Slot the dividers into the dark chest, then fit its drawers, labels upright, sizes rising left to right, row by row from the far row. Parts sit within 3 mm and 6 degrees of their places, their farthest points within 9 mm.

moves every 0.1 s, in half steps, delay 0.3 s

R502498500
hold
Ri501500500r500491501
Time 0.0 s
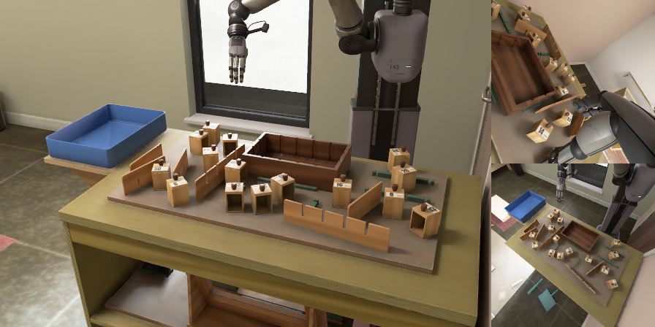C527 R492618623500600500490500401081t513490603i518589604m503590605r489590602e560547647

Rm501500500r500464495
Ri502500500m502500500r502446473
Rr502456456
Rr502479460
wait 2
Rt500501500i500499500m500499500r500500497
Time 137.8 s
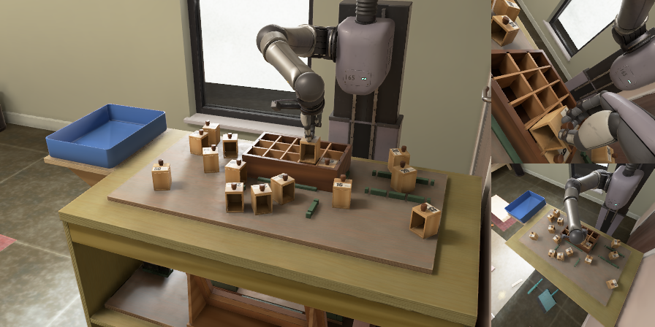C527 R537641558503600501525498597006t512529605i520547605m505548605r491536547e515587603

hold
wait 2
R502508502
R502520502
R502536502500502502500
R502546500
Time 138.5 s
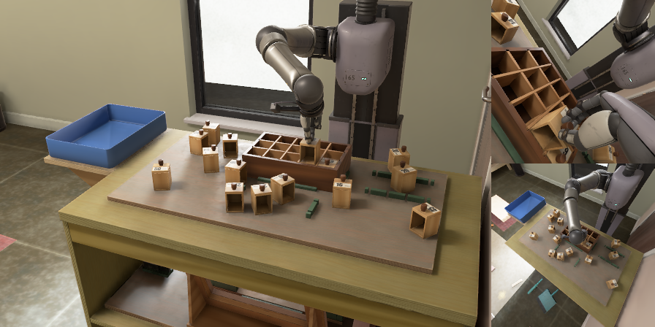C527 R537643558503600501526498597006t512529605i520547605m506548605r491536547e515587603

R504556500
R504560500t503517493m499490495
R504554502
R502540502
R502524502
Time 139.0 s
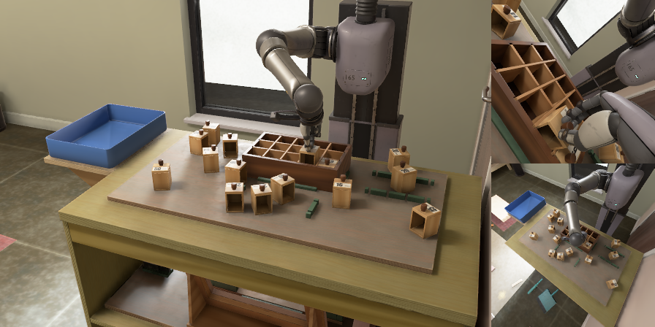C527 R537651558502600501527498596006t512529605i520547605m506548605r491536547e515592602

hold
hold
hold
R502500500t501509498i499496499m500495498
R502498500t500501500i500501500m500500501
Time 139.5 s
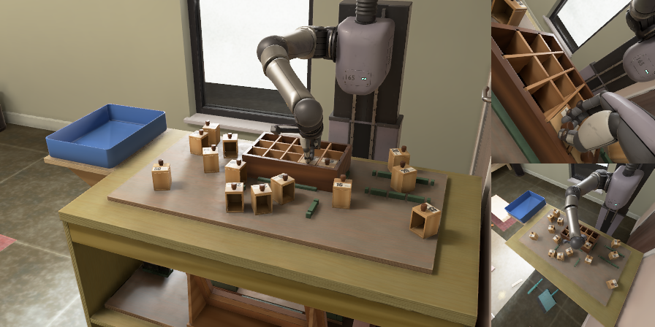C527 R537658558502600501527498596006t512529604i520547605m505548605r491536547e515594601

R502496500t500499500i500502500m500502500
R502494500t500497500i500503500m500503500
R500482500t500496500i500503500m500504500
R496466500500502500500t500494500i500507500m500506500r500499502
R478450503500514500500i500506500r500499504
R452444505500530500500t500498500r500499504
R418452505498550502500r500499505
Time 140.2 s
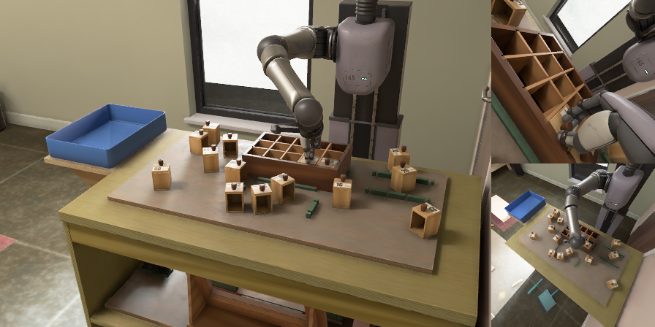C527 R537657558502600501527498596013t512525605i520551605m505552606r491536547e515593602

R392468504498566502500r500499504e442498545
R374484505500576502500r500499504e442510545
R368492506500580502500e446518543
R366498506500582502500
R370502505500580504500
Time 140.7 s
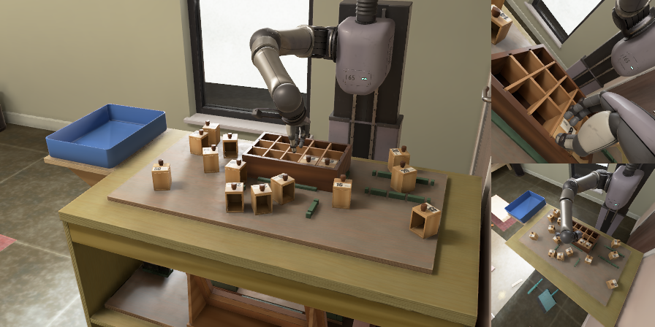C527 R524648558502600500552499585021t512522604i520556605m505556605r492534554e507590609

R380508507500574504500
R398514506500564504500
R426520504500546502500
R454524503500530502500
R478518501
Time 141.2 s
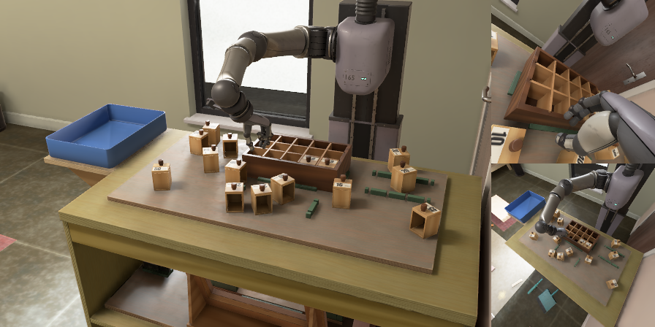C527 R497648559501600500589500545021t512522605i520556605m505556605r492534556e499595615

R492510500
hold
hold
R502498502500500500500
hold
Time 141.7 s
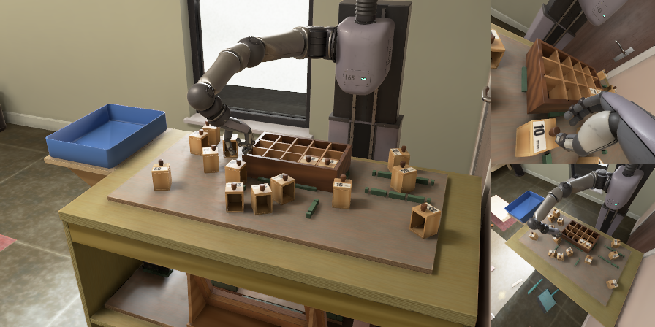C527 R489652560500600500596500529021t512522605i520556605m505556605r492534556e499598615

R502502502
R504510500
R504520500
R504532500
R502534502
R502532502
R502522502t500505500i500495500m500495500
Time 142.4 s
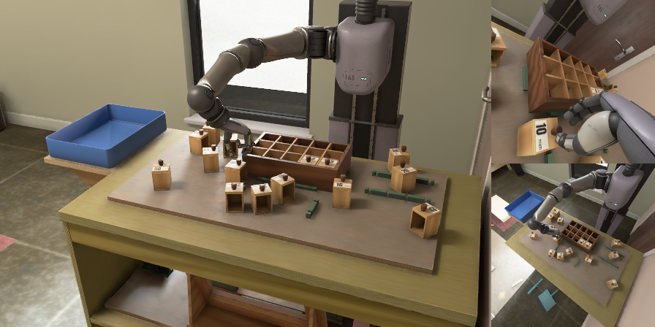C527 R489654560500600500596500528021t512522605i520556605m505556605r492534556e499599615

R504514502
Rt500505500i500495500m500494500
Rt500505500i500495500m500494500
Rt500505500i500495500m500494500
R502502500t501500500i500495500m500499500
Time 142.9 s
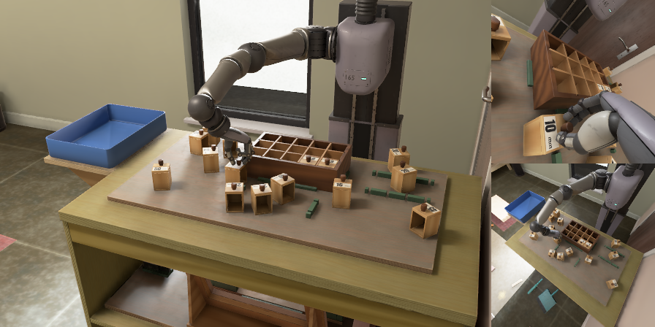C527 R489660560500600500596500528015t512525605i520553605m505553606r492534556e500602614

Ri500494500m500500499
Ri500494500
Rt501509497i499497498m500495498r500500499
Rt501517495i498495497m500492497r500500498
R500500500t502522492i498493496m499490496r500500497
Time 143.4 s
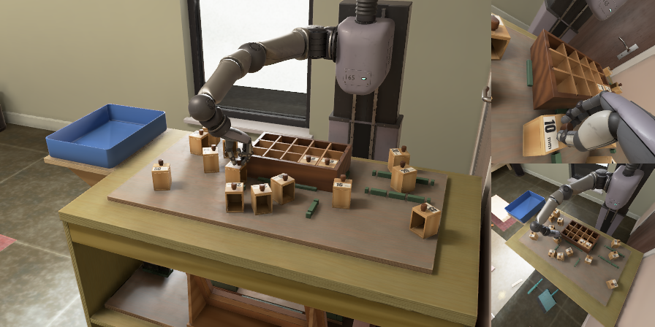C527 R489659560500600500596500529009t513526605i520546606m505549606r492534556e500602614

R502486500
R502468500t501519493r500500498
R502436502m500490495r500500498
R504408502500504500500t500512496i498495497m501492496r500500498
R516388503500516500500r500500498
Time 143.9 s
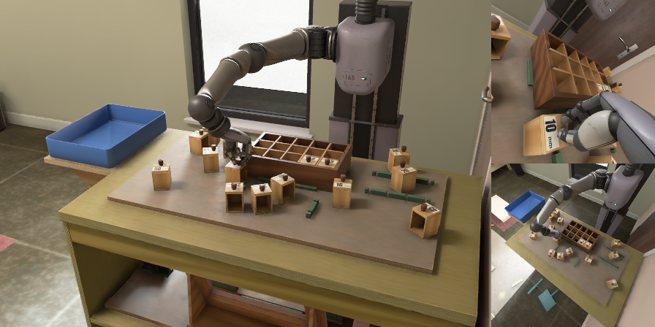C527 R489659560500600500596500529005t513529604i520546605m504548605r492534553e500601614

R528382504500532500500i498495498r500500498
R544402507500554502500r500501498e456438579
R559430511500570500500
R569460510500580500500
R573478510500584498500t500514496m499491496r500501498
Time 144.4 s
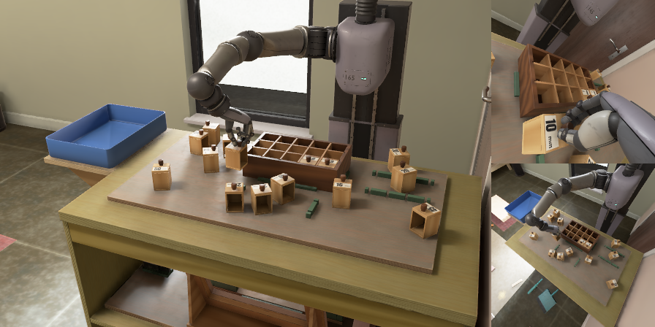C527 R491640560500600500598500519006t513529604i520546605m506548605r492534550e496589621

R575490510500586498500t500516495i499493498m499490496
R575496510500586500500t500518494i499493497m499490495
R575498510500586500500t501518493i498492497m499489495r500501499
R575500510498586500500e492474569
R575502508498588498500i498493497
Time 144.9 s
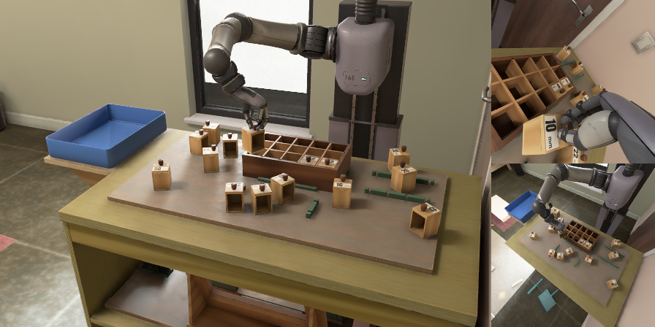C527 R504633561499600500593501464005t513529605i520546605m505548606r491535547e488582641

R573506508498586498500
R568516506498580498500
R560526507498570498500
R544534505498550498500
R528534504500532498500
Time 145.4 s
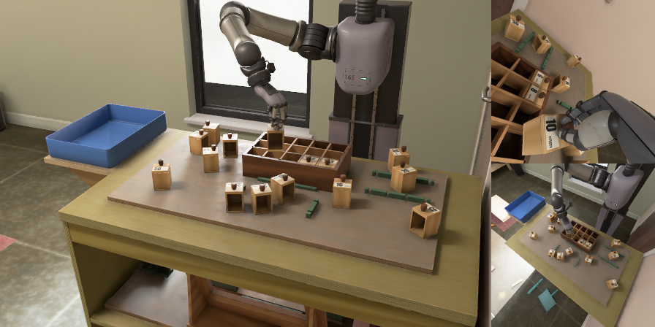C527 R518634563499600500556501417005t513529605i520545605m505548606r491536547e489573651

R514526503
hold
Rt500517494m500488494
R502500500
hold
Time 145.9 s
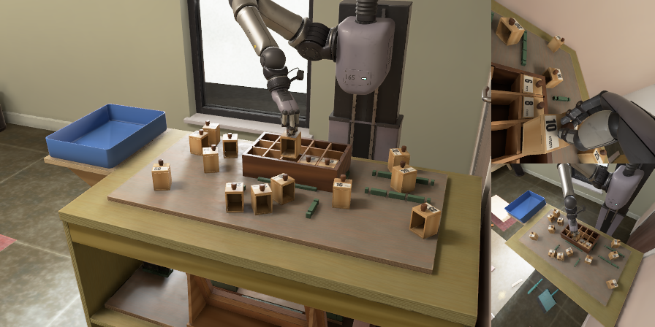C527 R525640564500600500531500405005t513530605i520545605m505548606r491536547e495564648

hold
hold
hold
R502498498
hold
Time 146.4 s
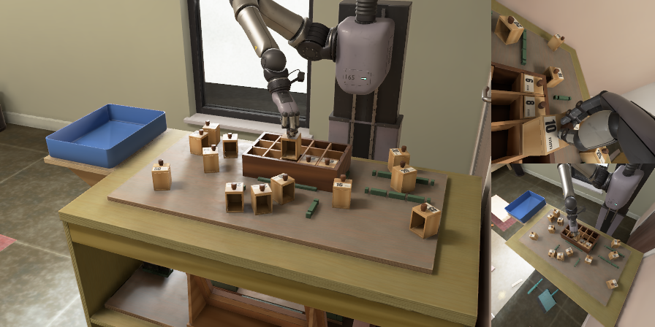C527 R525641564500600500530500405005t512529605i520545605m506548606r491536547e495564648

hold
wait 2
R506500498498504506500e516482493
R510502497496508508500
R510502499496508508500
R508502500
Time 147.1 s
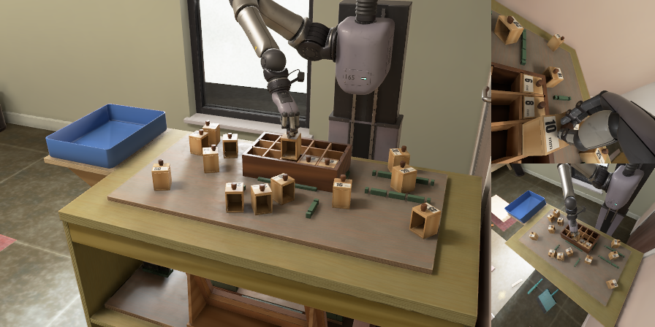C527 R525641563500600500530500405005t512529605i520545605m506548606r491536547e495564648

R504506502498502502500
R502508500i498494497m499487493
R502508500
hold
Rt501519493i499495498
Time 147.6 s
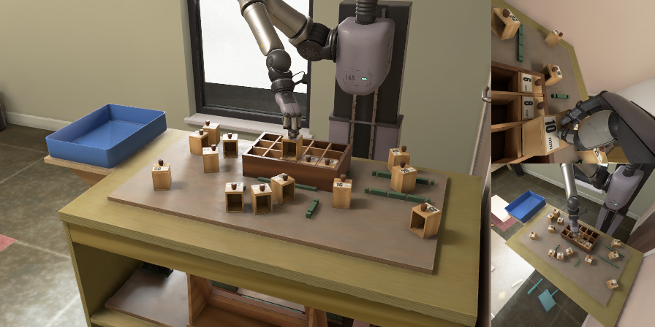C527 R526642563496600498527499404005t512529605i520545605m506548606r491536547e500558645

hold
Rt501517494i499497499m496489494
Rt501514496i499498500m496490495
R502498500
R502494500t501514495i499497499
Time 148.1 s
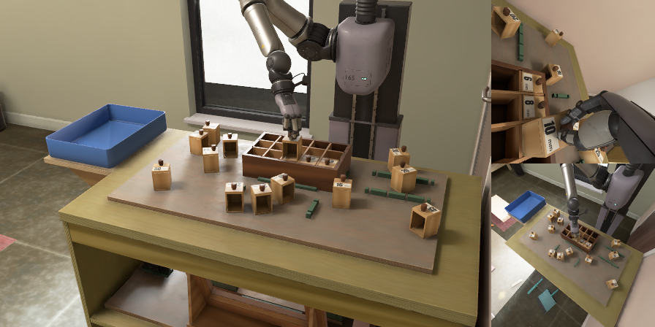C527 R526642563496600498527499404006t512528605i520545605m508548605r491536547e501558645

R502490500t501514495
R502486500t501515495i499496498
R502488500m499489494
hold
hold
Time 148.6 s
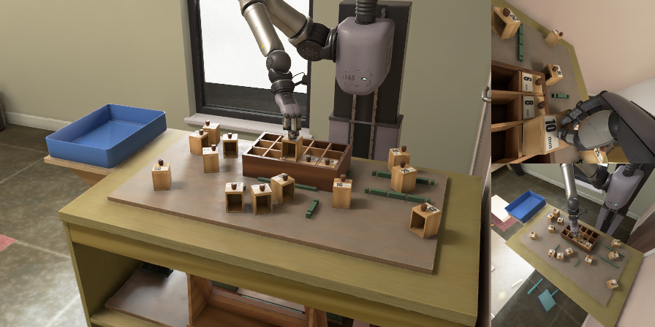C527 R526642563496600498527499404006t513529605i520546605m505548605r491536547e500558645

Rt500516495
Rt500516494i499495498
Rt499516494i499494498
R502498500500498500500
R502498500502490498500
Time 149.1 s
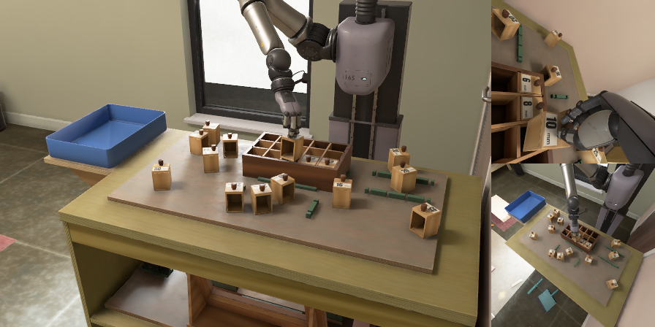C527 R526641563496600498527499404005t513529605i520546605m504547605r491536547e500558646

R502500500504482496500
R502500500506476494500
R502500500508474494500
R502498500508472494500
R502498500508474494500
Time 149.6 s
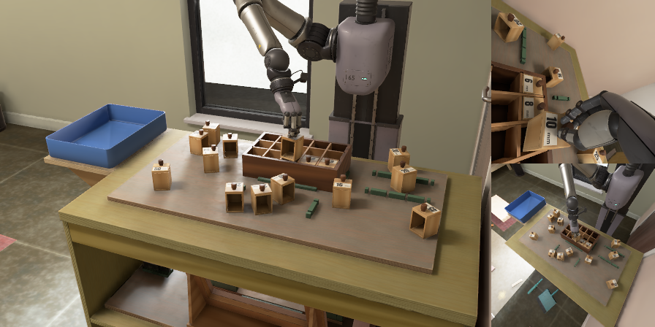C527 R526641563498600499534500406004t513529605i520546605m504547605r491536547e496564647

R502498500504480494500
Rt498516494m501489495
hold
hold
hold
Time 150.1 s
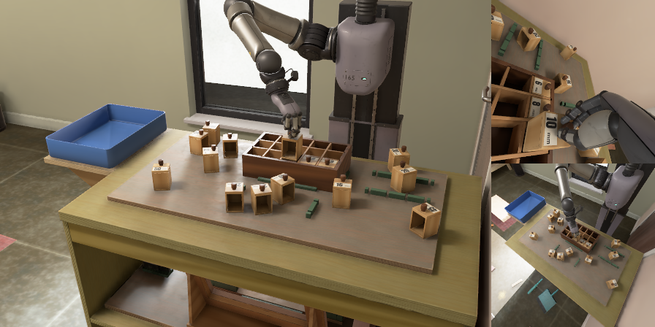C527 R526641563502600503548502413005t513529605i520546605m504547605r491536547e491572647

R502500502496510502500t497513495i498496498m499490494
R500500502494518502500t497512496m499490495
R500500502i499497499
R502498502496510502500
hold
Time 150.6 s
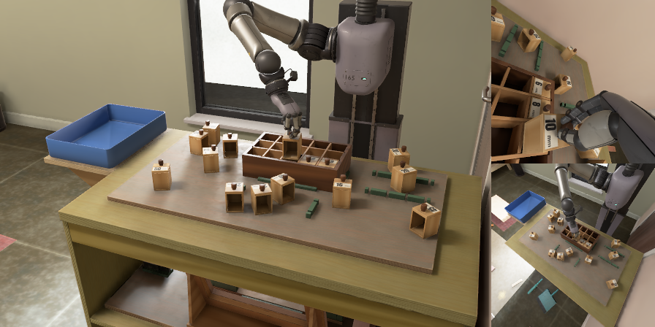C527 R526641563502600502547501412005t512528605i520545605m505548605r491536547e491572647

hold
Rt500514495
hold
R502500498502506502500
R502500498504516502500
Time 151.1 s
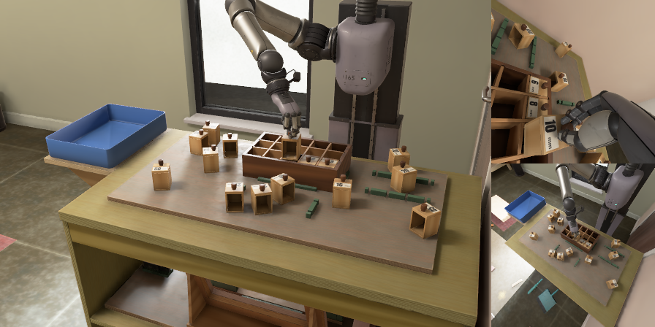C527 R526641563501600500541500409006t511528605i520545605m505548605r491536547e492569648

R502498498504522502500
R504498498502516502500e516476493
hold
hold
hold
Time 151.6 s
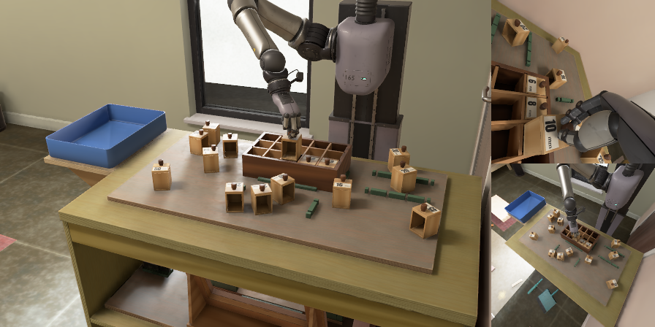C527 R526641563500600502533502406006t512528605i520545605m505548605r491536547e495565647

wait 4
R504500502
hold
hold
hold
R502498500
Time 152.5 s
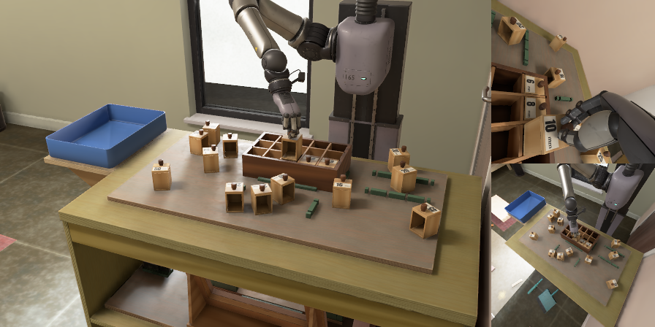C527 R526641563500600502532502405006t512528605i520545605m505548605r491536547e495564647

R502498500498500500500
R502502500
R502508502
R502510502
R502506502500498500500t501513496
R502502500
hold
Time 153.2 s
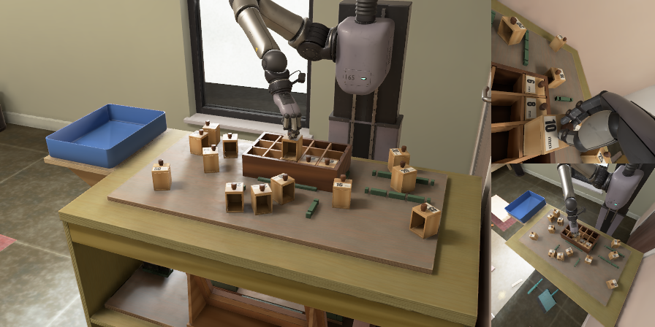C527 R526642563500600501532501405006t512528605i520545605m505548605r491536547e495564646

hold
hold
R502508500500498500500
R502520500t500514496
R502534500500496500500
R502546500t500515495m499489494
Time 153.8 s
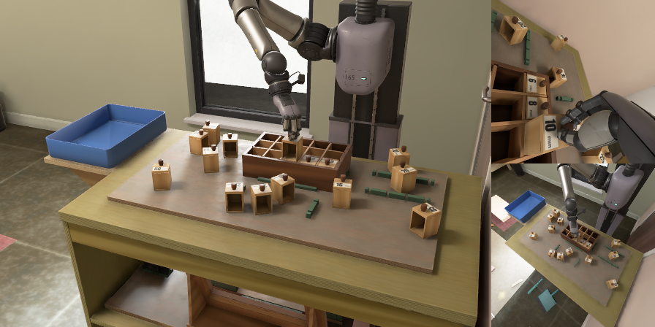C527 R526643563500600501533501406006t513528605i520545605m505548605r491536547e495565646

R502556500
R502560500500498500500i499496498
R502554502e506508468
R502542502e505508476
R502524500t500516494e503504486
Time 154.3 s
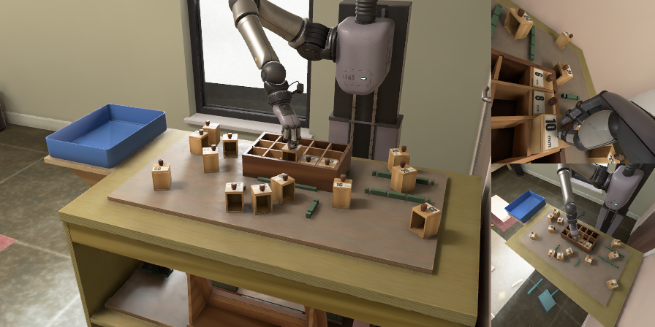C527 R526652563500600501535501406005t513529605i520545605m504547605r491536547e496566641

hold
R502502500
hold
Rt499517494i498495499m500488494
hold
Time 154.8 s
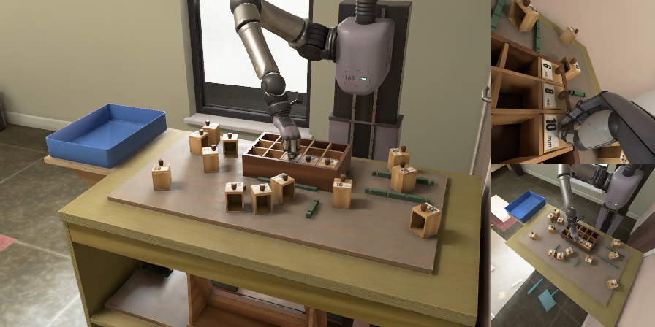C527 R526658563500600501535501406005t513529605i520545605m504548605r491536547e496567638

Rt500509497i499497499m501494497
R502498500t501500500i501500499m501500500
Rt501498500i501502499m501502500
R502496500t500497500i501503500m500503500
R502490500t500497500i500504500m500504500
R502476500t500495500i500508501m500507500r500499502
R490462505m501505500r500499504
